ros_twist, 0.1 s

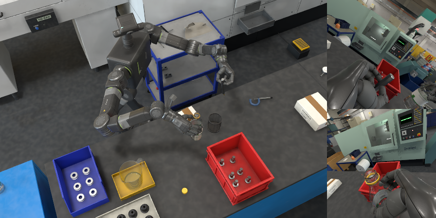R 545 -385 304, 55 60 -58, 74 -67 1, 55, tips 16 10 124, 21 79 126, 4 82 125, -12 81 122, -28 76 109. L 602 -111 316, -13 -93 -33, -99 15 -3, 2, tips 18 -34 106, 19 -57 107, 7 -45 63, -10 -43 56, -22 -42 51. Camera 752 -1236 1641, -24 53 -81, 93 36 -5

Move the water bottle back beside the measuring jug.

right_twist: {linear: {x: -0.059, y: -0.152, z: -0.131}, angular: {x: 0.03, y: -0.07, z: -0.09}}
right_gripper: {position: 0.041}
right_thumb: {thumb_x: 0.000, thumb_y: 0.000, thumb_z: 0.000}
right_index: {index_x: 0.000, index_y: 0.000, index_z: 0.000}
right_middle: {middle_x: 0.000, middle_y: 0.000, middle_z: 0.000}
right_ring: {ring_x: 0.000, ring_y: 0.000, ring_z: 0.000}
right_little: {little_x: 0.000, little_y: 0.000, little_z: 0.000}
left_twist: {linear: {x: -0.024, y: -0.116, z: -0.064}, angular: {x: 0.19, y: -0.11, z: -0.04}}
left_gripper: {position: 0.000}
left_thumb: {thumb_x: 0.000, thumb_y: 0.000, thumb_z: 0.000}
left_index: {index_x: 0.000, index_y: 0.000, index_z: 0.000}
left_middle: {middle_x: 0.000, middle_y: 0.000, middle_z: 0.000}
left_ring: {ring_x: 0.000, ring_y: 0.000, ring_z: 0.000}
left_little: {little_x: 0.000, little_y: 0.000, little_z: 0.000}
